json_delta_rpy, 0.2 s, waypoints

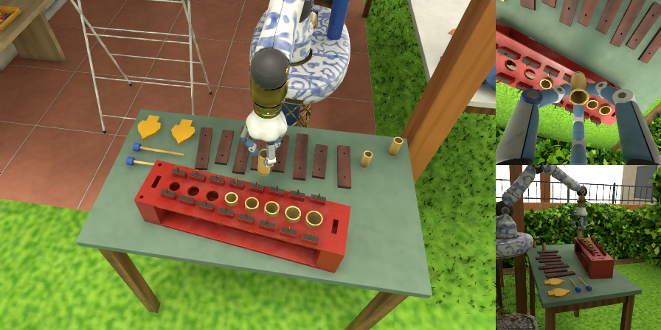R 551 -23 242, -1 0 -100, 15 99 0, 27, tips 0 -21 146, 19 11 146, -18 11 146. Base. Camera 1091 16 901, -60 -9 -79, -15 99 0

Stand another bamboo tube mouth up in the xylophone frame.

{"arm": {"position": {"x": 22.1, "y": -45.9, "z": 8.9}, "rotation": {"roll": -0.3, "pitch": -0.3, "yaw": 0.0}, "grip": 0.08, "thumb": {"thumb_x": 0.0, "thumb_y": 8.3, "thumb_z": -3.6}, "index": {"index_x": -11.9, "index_y": -6.1, "index_z": -5.7}, "middle": {"middle_x": 11.7, "middle_y": -5.6, "middle_z": -5.1}}}
